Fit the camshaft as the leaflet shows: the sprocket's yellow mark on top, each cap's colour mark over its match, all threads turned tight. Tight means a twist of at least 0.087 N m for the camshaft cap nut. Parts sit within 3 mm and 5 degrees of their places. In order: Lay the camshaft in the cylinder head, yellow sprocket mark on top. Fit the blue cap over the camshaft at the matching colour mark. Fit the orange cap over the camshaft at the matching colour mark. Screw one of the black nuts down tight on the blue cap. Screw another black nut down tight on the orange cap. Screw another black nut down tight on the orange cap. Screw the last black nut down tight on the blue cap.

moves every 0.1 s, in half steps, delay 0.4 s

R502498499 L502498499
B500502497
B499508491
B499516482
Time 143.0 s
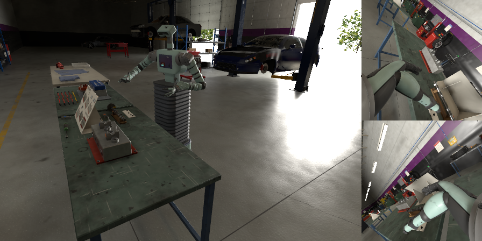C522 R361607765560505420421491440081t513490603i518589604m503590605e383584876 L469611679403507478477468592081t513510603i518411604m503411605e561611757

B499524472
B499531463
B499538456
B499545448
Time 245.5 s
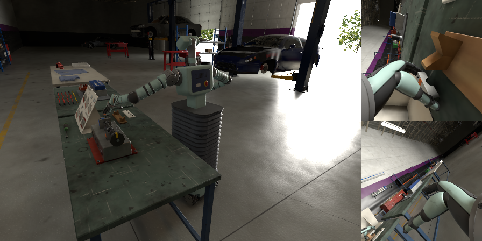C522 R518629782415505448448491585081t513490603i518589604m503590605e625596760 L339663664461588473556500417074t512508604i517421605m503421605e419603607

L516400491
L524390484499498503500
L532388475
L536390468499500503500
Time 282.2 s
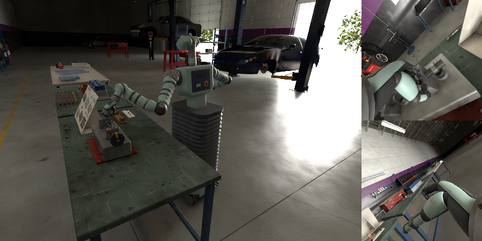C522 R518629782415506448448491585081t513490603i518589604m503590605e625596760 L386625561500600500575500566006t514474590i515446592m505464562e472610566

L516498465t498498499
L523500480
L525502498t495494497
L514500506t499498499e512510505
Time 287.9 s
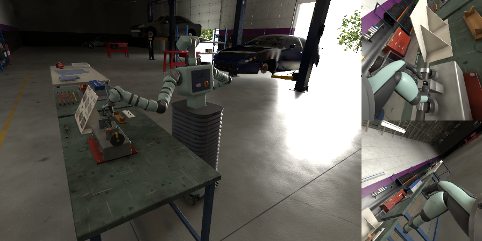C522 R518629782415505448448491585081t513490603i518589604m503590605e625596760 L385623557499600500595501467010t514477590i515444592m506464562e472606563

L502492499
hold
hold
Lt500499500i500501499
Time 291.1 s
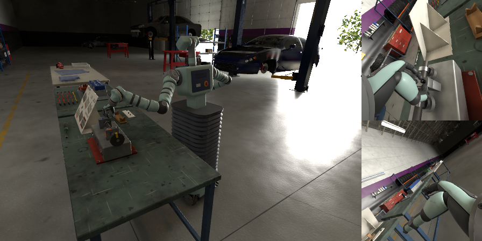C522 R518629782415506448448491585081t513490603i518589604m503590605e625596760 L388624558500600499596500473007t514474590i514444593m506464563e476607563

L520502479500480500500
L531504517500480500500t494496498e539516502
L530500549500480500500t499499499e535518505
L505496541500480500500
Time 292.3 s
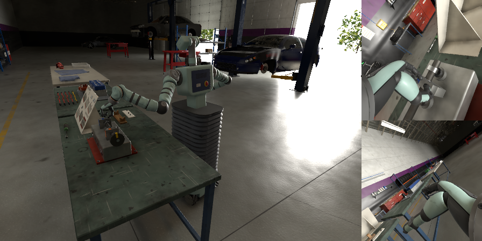C522 R518629783415505448448491585081t513490603i518589604m503590605e625596760 L384624555501600500598500520011t520479593i515447592m506464563e474607564

L476496504500480500500e472496503
L481496460500480500500e477494501
L498498435500480500500
L519498460500480500500
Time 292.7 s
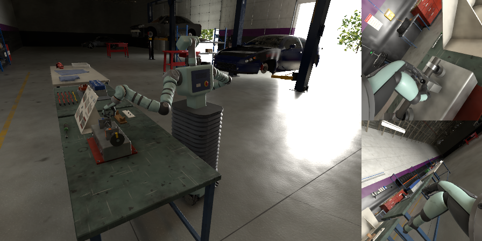C522 R518629782415506448448491585081t513490603i518589604m503590605e625596760 L387625560500600499594500535007t515474590i514444593m506464563e477609564

L531502492497480499500
L517502528500480500500t492495498
L495500556500480500500t498498499
L478498536500486500500
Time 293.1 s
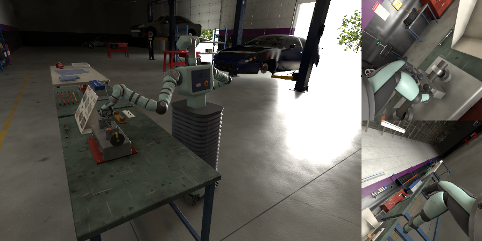C522 R518629783415505448448491585081t513490603i518589604m503590605e625596760 L384624556500600500587500549010t522478592i515447592m506464563e473608565

L476498497500490500500t500501500
L493496458t500501500
L514496439
L526496464
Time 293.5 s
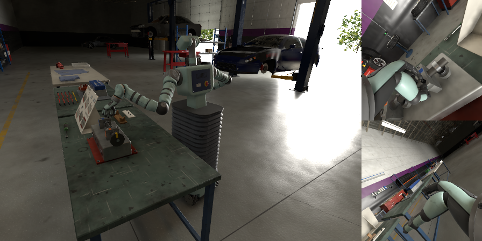C522 R518629781415505448448491585081t513490603i518589604m503590605e625596760 L387624560500600499578500562007t514473590i514444593m506464563e473608565

L531500492t493496499
L518502515t493495498
L498500532t498498500
L489498539
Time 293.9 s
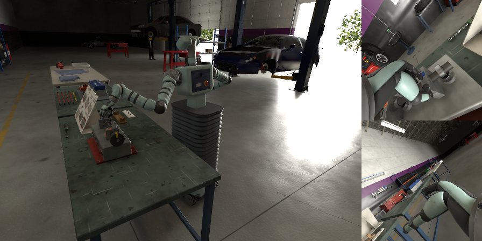C522 R518629783415505448448491585081t513490603i518589604m503590605e625596760 L384624555500600500576500565010t522478592i515447592m506464563e471607565

L486498536t501500500
L481498514i501504499
L480496490
L491496471i500501500
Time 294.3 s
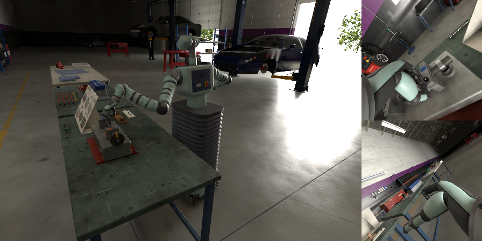C522 R518629782415505448448491585081t513490603i518589604m503590605e625596760 L388625557500600499575501566006t514473590i515447592m506464563e474608564

L505496463
L513498462
L516498465
L523500480
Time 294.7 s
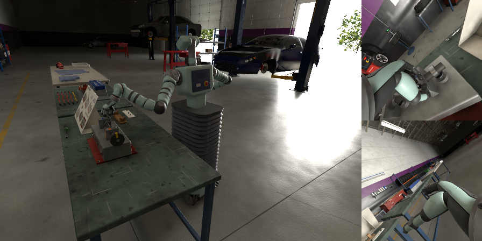C522 R518629782415505448448491585081t513490603i518589604m503590605e625596760 L384625560500600499575500566005t515473590i515447592m506464563e470608565

L529502493e521510502
L521502500t493495498
Lt498499500
hold
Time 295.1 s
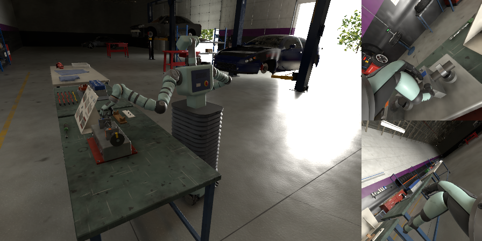C522 R518630783415505448448491585081t513490603i518589604m503590605e625596760 L384624555500600500576500565010t523478592i515447592m506464563e472607564

Lt501501500
hold
hold
hold
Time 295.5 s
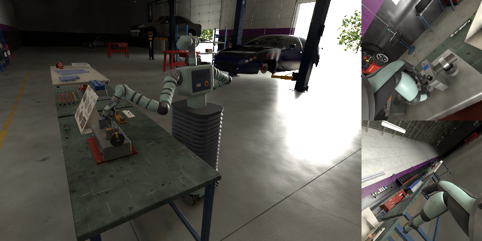C522 R518629782415505448447491585081t513490603i518589604m503590605e625596760 L389625554500600500575500566005t514473590i515448592m506464563e475608564

hold
hold
L496496506500494500500
L491496511500488500500
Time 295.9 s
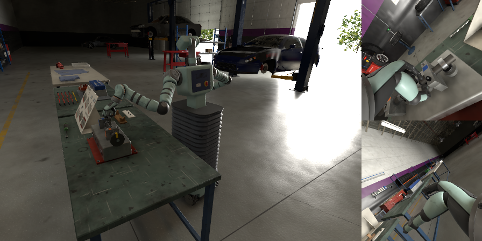C522 R518629782415505448448491585081t513490603i518589604m503590605e625596760 L389625554500600499576500565006t515474590i515448592m506464563e475608564

L489498512500486500500
L491498511503488501500
L494496508503492501500
hold
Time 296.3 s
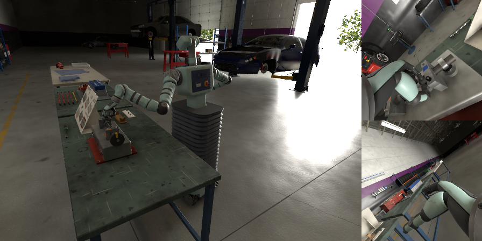C522 R518629782415505448448491585081t513490603i518589604m503590605e625596760 L388625555500600499574500567006t515474590i515448592m506464563e474608564

hold
hold
L502498499500498500500t500495500i501505500
hold
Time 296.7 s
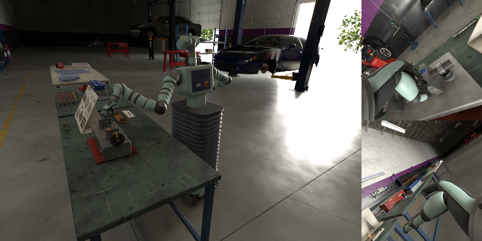C522 R518629782415505448448491585081t513490603i518589604m503590605e625596760 L386625557500600500568500573006t515474590i515448592m506464563e471608565

Li501505500
Lt500502500i500501499
L502498499500502500500t500498498i500504497m500500499
L502498499500506500500t500497498i500505497m500500498
L502498499500526500500
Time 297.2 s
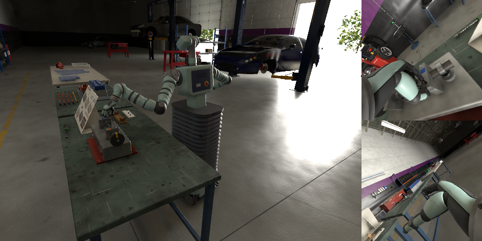C522 R518629782415505448448491585081t513490603i518589604m503590605e625596760 L386625557500600500567500574001t515471590i516451592m506464563e471608565

L502498499500546500500t501496499i501506498m500500498
L500498500500556500500i501506497m500500498
L500498500500558500500t500495498i501507497m500500498
L500498500500558500500t500494497i501508496e513504500
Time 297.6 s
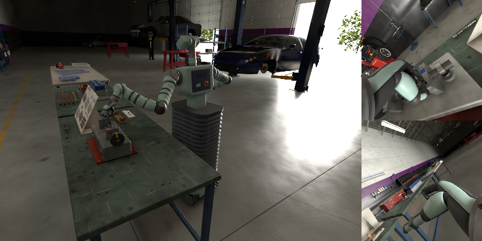C522 R518629782415505448448491585081t513490603i518589604m503590605e625596760 L386625557500600500571500570001t515471590i515451592m506464562e471608565

L500498500500558500500t500493497i502508496m500500499
L500498500500558500500i502509495
L500500500501558502500t500492496m500500499
L500500500501558502500e485498500
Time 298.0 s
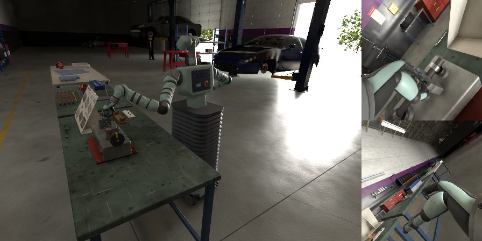C522 R518629782415505448448491585081t513490603i518589604m503590605e625596760 L386624557500600500593500536000t515470590i515452592m506464559e476607564

L501500502500554500500t500490495i501511494
L501500502500532500500
Lt500489494m500500499
hold
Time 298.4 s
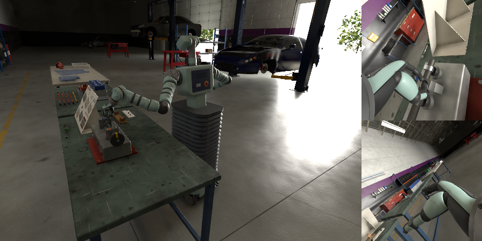C522 R518629782415505448448491585081t513490603i518589604m503590605e625596760 L386624557500600500600500492001t515471591i516452592m506464558e476607563

Lt501488493i497510493
Lt501490495i497510494
Lt501497499i499503499
L499498496499500498500t501501500i502500500
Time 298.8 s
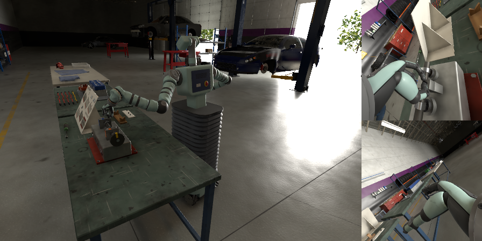C522 R518629782415505448448491585081t513490603i518589604m503590605e625596760 L385624557499600500596501472000t515471590i521454592m506464558e473606563

Lt501502500
L501500497500500500500t500503500i502498500
Lt500503500i501497500
Lt500506500i501492500m500500502
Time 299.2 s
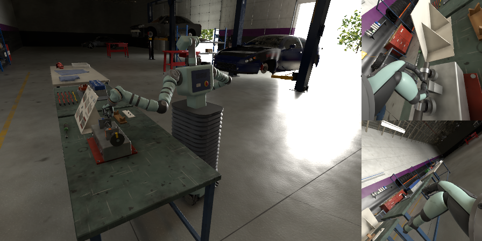C522 R518629782415505448448491585081t513490603i518589604m503590605e625596760 L386624558500600500596500472000t514471591i518453592m506464557e473606563

L500496500t500504500i497492500m500500503
Li496494500m500500504
Li496498500
hold
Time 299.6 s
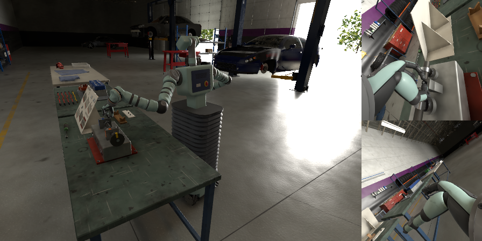C522 R518629782415505448448491585081t513490603i518589604m503590605e625596760 L385625557500600500596500472004t514474591i521451592m506464557e473606563

L502496499i498500500m499500501
L502494499i498500500
L502490499m500500501
L500484500
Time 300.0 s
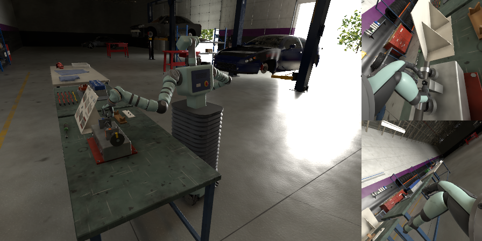C522 R518629782415505448448491585081t513490603i518589604m503590605e625596760 L385625557500600500596500472011t514477591i517444592m506464561e473606563

L500478500
L501474502
L502478499
L502486499
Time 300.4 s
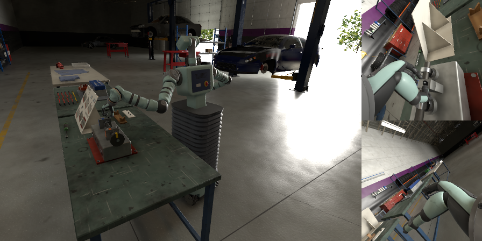C522 R518629782415505448448491585081t513490603i518589604m503590605e625596760 L385623557500600500596500472011t514477591i515444592m505464562e473605563

hold
hold
hold
L502498499500484500500
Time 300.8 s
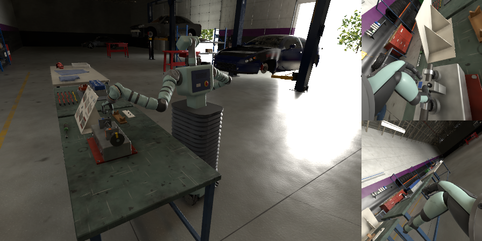C522 R518629782415505448448491585081t513490603i518589604m503590605e625596760 L385619557500600500596500472011t514477591i515444592m505464562e473602562

L502500499500464500500e511510503
L502502499500444500500
L502504499500428500500e515508501
L503506501500418500500
L501506502500416500500
